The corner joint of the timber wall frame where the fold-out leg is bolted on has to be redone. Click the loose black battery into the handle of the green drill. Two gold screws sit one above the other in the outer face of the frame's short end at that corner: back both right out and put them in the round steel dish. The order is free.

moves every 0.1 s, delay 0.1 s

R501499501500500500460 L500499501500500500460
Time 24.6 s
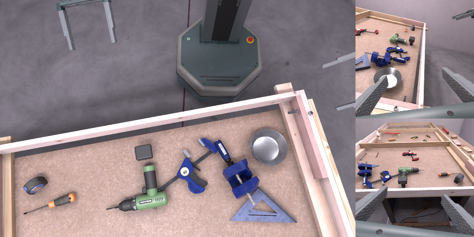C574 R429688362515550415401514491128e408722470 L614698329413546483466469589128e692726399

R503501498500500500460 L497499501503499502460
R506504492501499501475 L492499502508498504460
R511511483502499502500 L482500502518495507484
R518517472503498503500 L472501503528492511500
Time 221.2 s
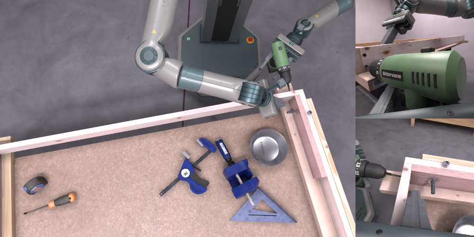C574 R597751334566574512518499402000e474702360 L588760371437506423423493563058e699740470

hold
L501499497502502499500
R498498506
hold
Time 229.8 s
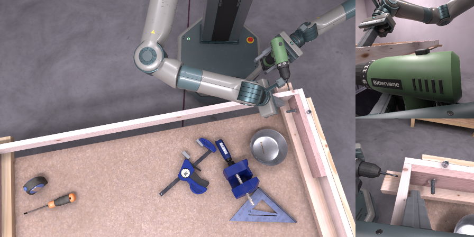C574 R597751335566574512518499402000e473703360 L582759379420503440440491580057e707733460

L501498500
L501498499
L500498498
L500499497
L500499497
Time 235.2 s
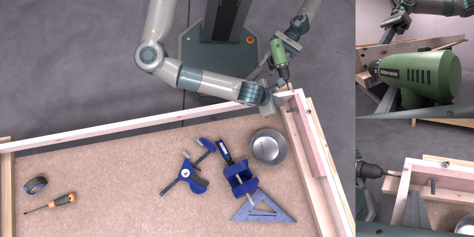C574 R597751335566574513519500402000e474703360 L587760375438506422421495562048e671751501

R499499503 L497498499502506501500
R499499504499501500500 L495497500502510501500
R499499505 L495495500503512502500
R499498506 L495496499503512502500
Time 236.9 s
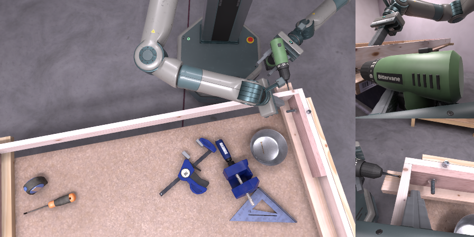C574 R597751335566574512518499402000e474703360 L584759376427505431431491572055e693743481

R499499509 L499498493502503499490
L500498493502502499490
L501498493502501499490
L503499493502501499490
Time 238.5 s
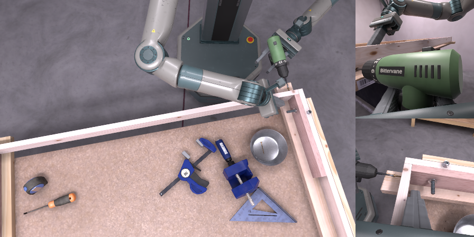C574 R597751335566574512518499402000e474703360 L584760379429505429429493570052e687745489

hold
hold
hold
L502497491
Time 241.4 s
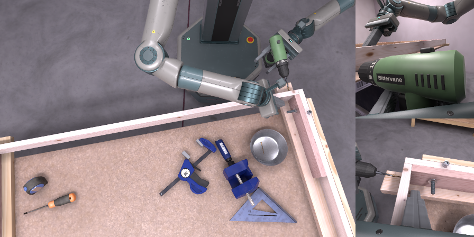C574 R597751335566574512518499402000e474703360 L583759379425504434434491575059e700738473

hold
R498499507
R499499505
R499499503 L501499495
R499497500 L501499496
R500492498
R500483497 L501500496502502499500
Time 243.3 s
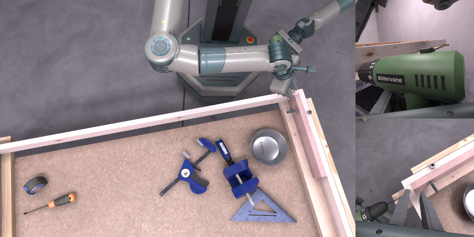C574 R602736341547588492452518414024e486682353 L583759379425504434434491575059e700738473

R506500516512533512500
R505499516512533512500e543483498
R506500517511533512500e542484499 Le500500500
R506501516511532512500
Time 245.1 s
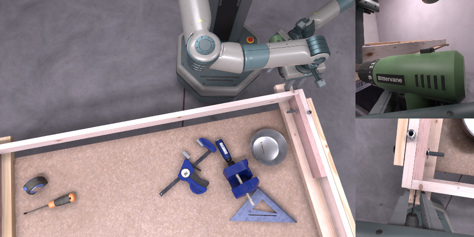C574 R607750351511599496402510483024e514681353 L583759379425504434434491575059e700738473

R500509499
R500511498
R500511497
R500509496
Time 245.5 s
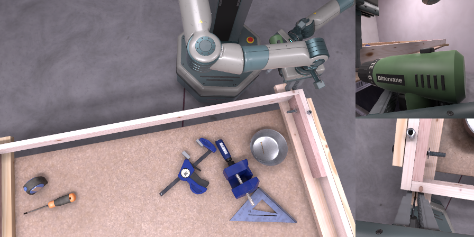C574 R607752351511599496402510483014e515683353 L583759379425504434434491575059e700738473

R500505496
R500502497
R499500498
R499500499
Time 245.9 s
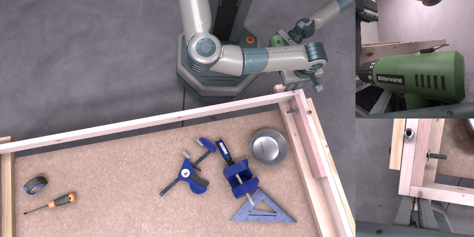C574 R607755349511599496402510483014e515684353 L583759379425504434434491575059e700738473

hold
hold
hold
R500499501500500500486
hold
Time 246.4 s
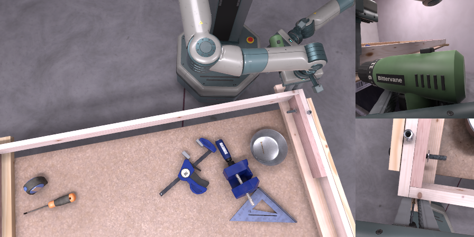C574 R607756349511599496402510483013e515684353 L583759379425504434434491575059e700738473

hold
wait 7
L501499499502502499504
R499499501 L501499502
L500498507
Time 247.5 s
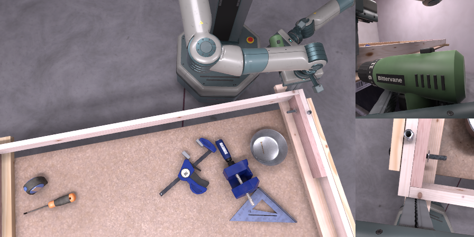C574 R607756349511599496402510483002e515684353 L583759380425504434434490575058e700738473

R499499503 L499498512
R498499506 L497497521
R498499510 L496496528
R497499513 L496497527
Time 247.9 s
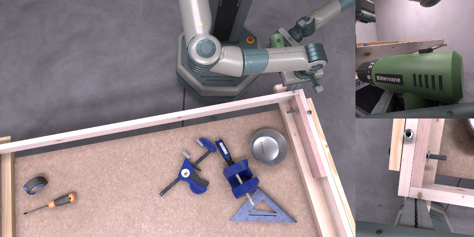C574 R607756349511599496402510483002e515684353 L582759383424505436435489576055e701737474

R497499514 L497496521
R497499512 L499497512
R497499510
R497500507
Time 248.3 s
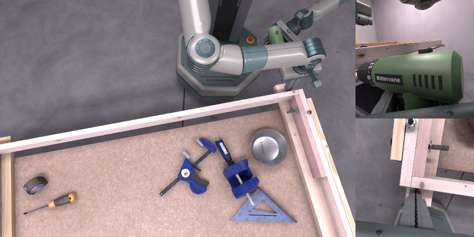C574 R607755354511599496402510483002e514684353 L581757390424505435435490575055e701735480

L501500501501500498500
R499499502
L501500502501500497500
hold
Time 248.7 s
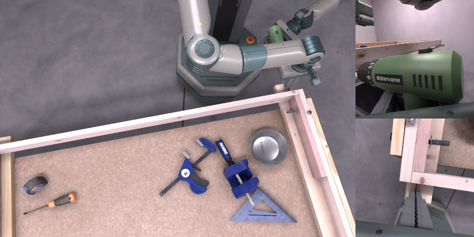C574 R606756355511599496402510483002e514685353 L581757390424505435435489576055e700736481

hold
hold
R499496502
R499491503
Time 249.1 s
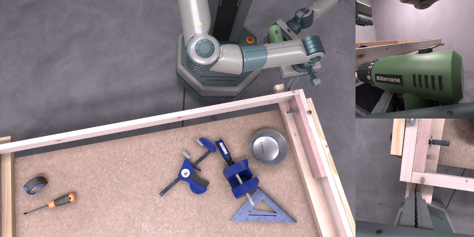C574 R606756355511599496402510483002e514685353 L581757390424506435435490576055e698737485

R498479504
R498468504
R498456501
R497451497
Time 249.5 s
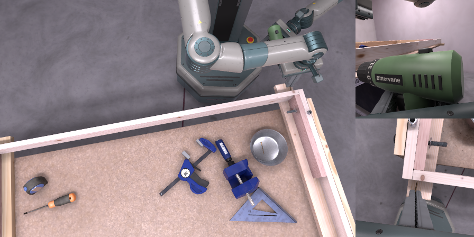C574 R606750356511599496402510483002e514681352 L581757390424506435435490576055e698737485

R495453484
R492461470
R488476454
R483488442501500500500
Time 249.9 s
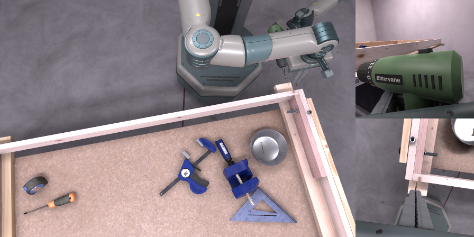C574 R605734351511599496402510483002e513672352 L581757390424506435435490576055e698737485

R477501437
R473508435501500500500
R471514436501500500500
R470516437502499500500
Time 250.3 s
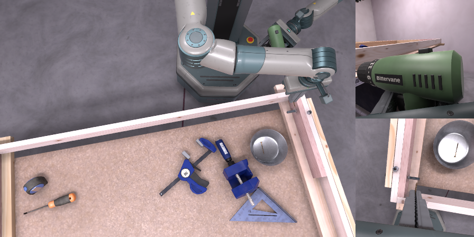C574 R598733330511599498402510483002e508671351 L581757390424506435435490575055e698737485

R471520440
R473523444501500500500
R479531453
R484537463500500500500
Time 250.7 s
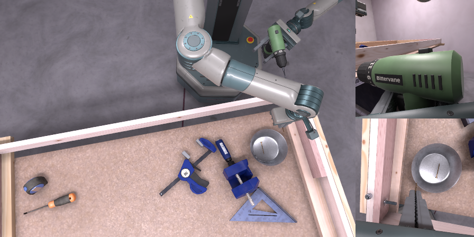C574 R588740308511599502402511482002e508674351 L581757390424506435435490575055e698737485

R490540475
R494538483
R497532490
R498524495
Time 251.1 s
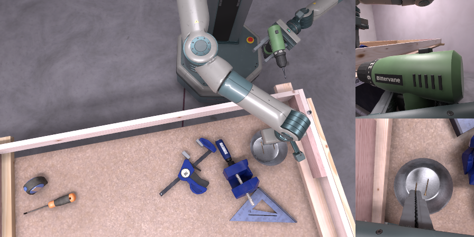C574 R584753297511599503402511483002e513681352 L581757390424506435435490575055e698737485

R499516499
R499511501
hold
R499503501
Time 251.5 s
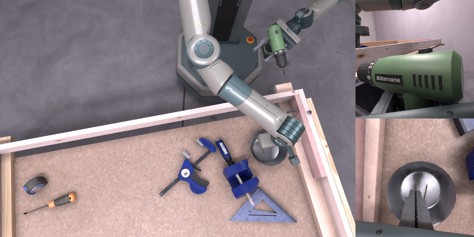C574 R583760296511599502402511482002e515685353 L581757390424506435435490576055e698737485

hold
hold
hold
R499498502500500500513
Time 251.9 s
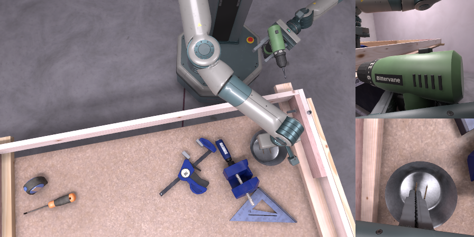C574 R583761295511599502402511482002e515686353 L581757390424506435435490576055e698737485

hold
hold
R499499501
hold
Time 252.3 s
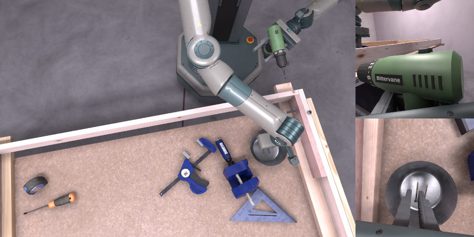C574 R583761296510599502402511482015e515686353 L581757390424506435435490576055e698737485

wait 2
R499496501
R499492501
R499483501
R499472502
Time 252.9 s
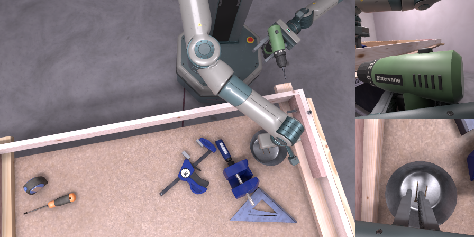C574 R583761295510599502402511482015e515685353 L581757390424506435435490576055e698737485

R498458502 L501500502
R495447502499499500500 L500499502500501498500
R487443503496498498500 L497496502499503498500
R477444506494496496535 L494492501498505499500e518492466
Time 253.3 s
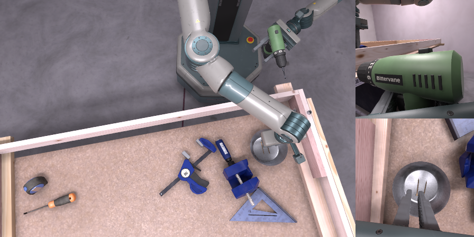C574 R583751296511599502402511482015e513678352 L581757390424506436435490576055e697737486

R464451509490494493500 L489488500497507499500e520493456
R453458511488492491500 L486485499496509499500e516495456
R443462514485490489500 L483482499496510499500e509498460
R436463517483488488500 L481479499495511499500e509497455
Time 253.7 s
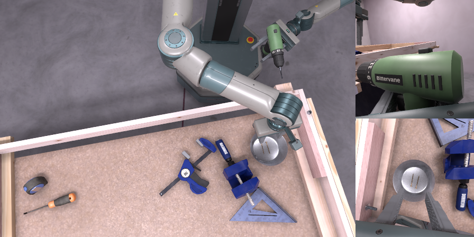C574 R573731298517598491404514475050e491670351 L576753390419503441441493581055e701737474

R432463518481487487500 L479477497495512500500e505500455
R431464518481487487500 L477476494495512500500e500505457
R432463518481487487500 L475474490496512499500e488515467
R436461519480487486500 L471471486497512499500e476527473
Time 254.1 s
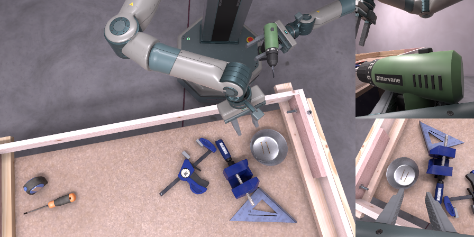C574 R550718303534590473412520457050e454670362 L568745388412499452452497588055e702738461

R444455521479486486500 L464466479498512498500e464538466
R452449521478486485500 L460464470499513496500e453545456
R464443521477485485500 L461466463501511495500e447545451
R474437522476484484500 L464465467501509497500e451534446
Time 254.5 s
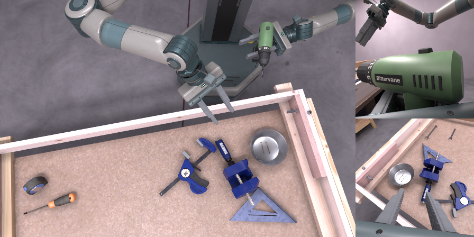C574 R530703310553574459424520438050e425673382 L557735384406496466466500594055e693748451

R482432524475484484500 L467464471500508499500e457521442
R485429525475484484500 L468462471500508499500e459514437
R490432522477485485500 L470460468500507499500e461506434
R494436518480487486500 L471460465500506498500
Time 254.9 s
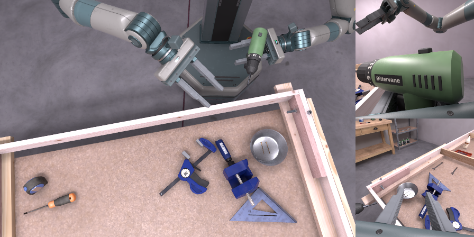C574 R522680318573549453441512420050e410675400 L545723373403497477477499597055e677757431

R501446512484489489500 L472459463499505498500
R506457506489492492500 L473459462499505498500
R509471502493495495500 L473459461500505499500
R509483500 L474459461500504499500
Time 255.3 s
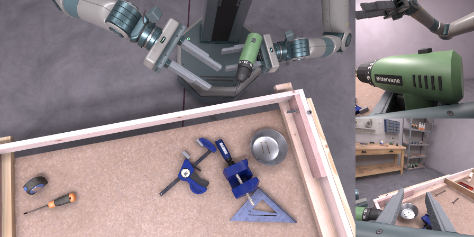C574 R521661322585529456453501412050e407676406 L534710360401497484484499599055e663755408

R507491500 L474461459500504499500
L474463458499503499500
L474466455499502499500
L474469453499502499500
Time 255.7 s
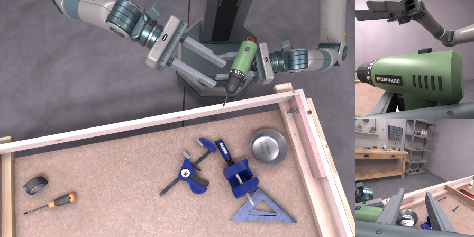C574 R523657322586525456455500411050e409676403 L524697346401497490490499600055e651747388

L474472452
L475474452500501499500
L478477456
L480479459
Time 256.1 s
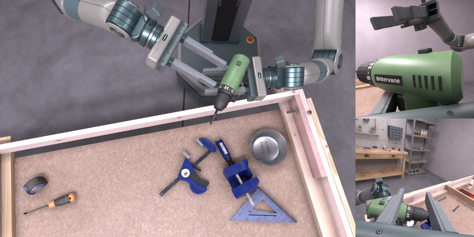C574 R523657322586525456455500411050e409676403 L514688329400497493493499600055e639738374

L484484467
L488488474
L493493482
L497495488
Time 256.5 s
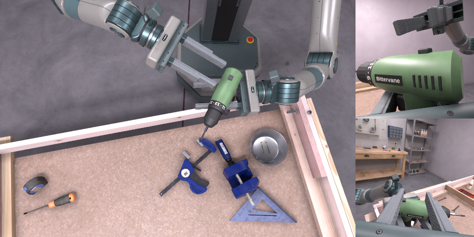C574 R523657322586525456455500411050e409676403 L508683318400497494494499600055e630730367

hold
L501496498
L501497501499500498500
L501497501
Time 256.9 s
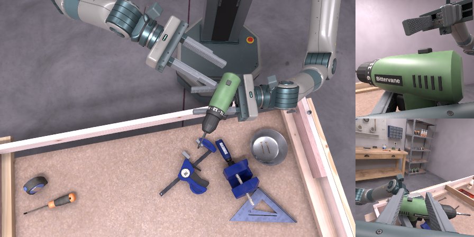C574 R523657322586525456455500411050e409676403 L506682314400496493493499600055e628729366

hold
hold
hold
R502499502
R504499503 L502498502
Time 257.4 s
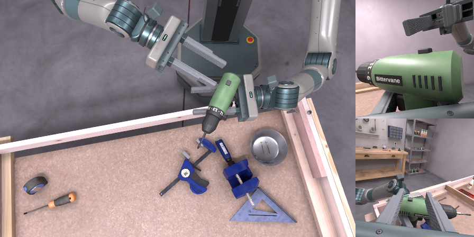C574 R523657322586525456455500411050e409676403 L506682314400497493493499600055e628729366

hold
R504498502
L502497501
L502497501499500498500
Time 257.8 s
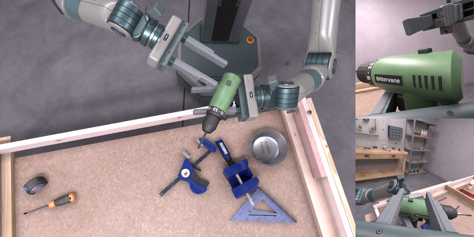C574 R523657322586525456455500411050e409676403 L506682314400497493493499600055e628729366

hold
hold
R504500500500500499500
R508503498
R515507494499500497500
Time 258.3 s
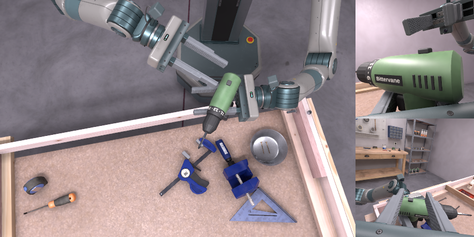C574 R524657322586525456455500411050e409676403 L506682313400497493493500600055e628729366

R521510490498500496500
R524511489498500495500
R523511489499501495500
R518509492
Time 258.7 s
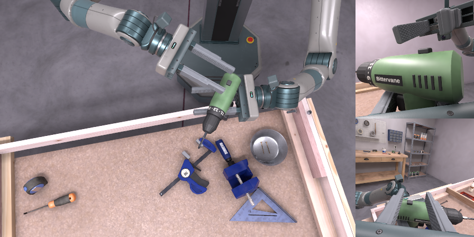C574 R528660319587522456455501411050e412680399 L506682313400497493493500600055e628729366

R514507495
R510504497499500500500
R508503498
hold
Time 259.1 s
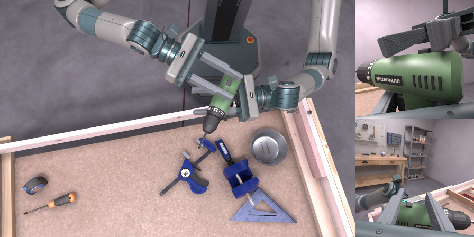C574 R535663315588518456455502411050e415682396 L506682313400497493493500600055e628729366

R503500501
hold
hold
hold
R501499500
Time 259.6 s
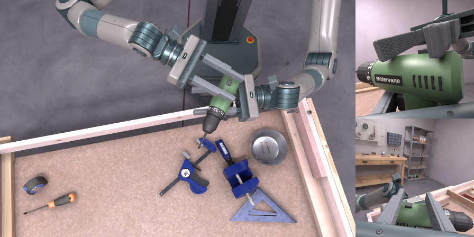C574 R536664315588518456455501411050e415683395 L506682313400497493493500600055e628729366

R500499499
R499499497
R498498495
R498498494
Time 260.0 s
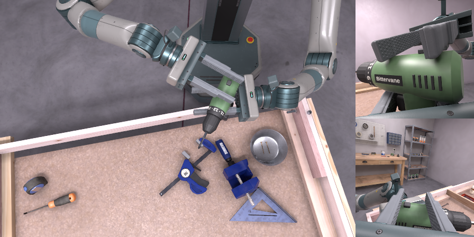C574 R535664314588518456455501411050e415683395 L506682313400497493493500600055e628729366

R498499494
R497499493
R497499493
R497499494
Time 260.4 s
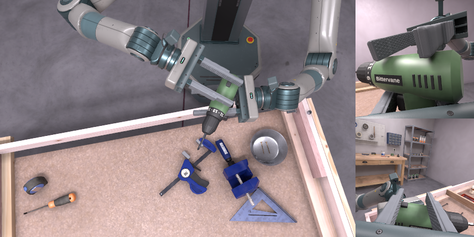C574 R534664312588518456455502411052e416684394 L506682313400498494494498600055e628728365

hold
R500499499
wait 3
R500499500
R500499499
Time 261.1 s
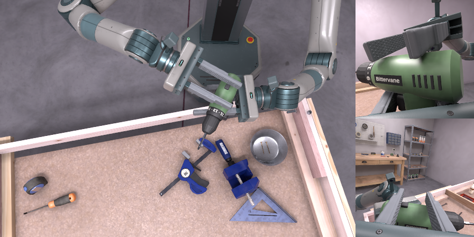C574 R533664310588518456455502411051e416684393 L506682313400497494494499600055e628728366

R499499498
hold
R500499499
hold
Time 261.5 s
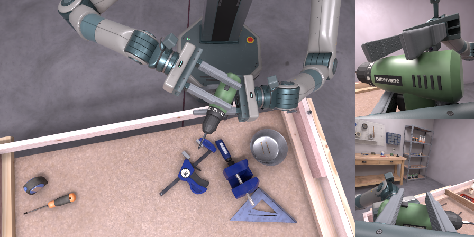C574 R533664309588518456455502411051e417684393 L506682313400497493493499600055e628728366

hold
R500498500
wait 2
R499497502
R497495505499500499506
